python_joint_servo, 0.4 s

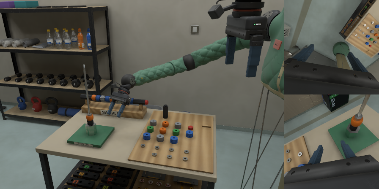R joints 50 40 -59 83 -103 46 -24, 943 -181 917, 43 56 -71, 79 -61 1, 58. L joints 142 76 -124 123 108 -98 44, 574 445 1343, 0 0 -100, 0 -100 0, 110. Torso joints 811. Base. Camera 861 1014 1503, -6 -93 -37, -100 7 -2
right.servo_j([0.881, 0.690, -1.036, 1.448, -1.805, 0.807, -0.417])
right.gripper.move(0.058)
left.servo_j([2.473, 1.333, -2.156, 2.140, 1.890, -1.714, 0.771])
left.gripper.move(0.110)
torso.move(0.811)
base.move(0.000, 0.000, 0.000)

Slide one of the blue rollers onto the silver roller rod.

right.servo_j([0.790, 0.758, -1.059, 1.661, -1.920, 0.766, -0.285])
left.servo_j([2.472, 1.332, -2.156, 2.140, 1.889, -1.713, 0.771])
